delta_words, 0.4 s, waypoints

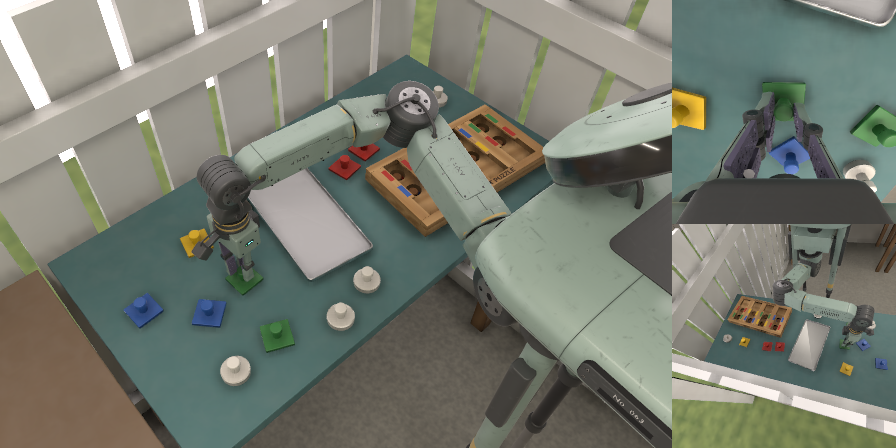R -184 954 662, 0 100 1, 72 1 -70, 22. Base. Camera 996, 0 78 63, 100 0 0

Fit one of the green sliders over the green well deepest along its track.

R right 5 up 5 away 3 tipaway 0 close 6 B500500500
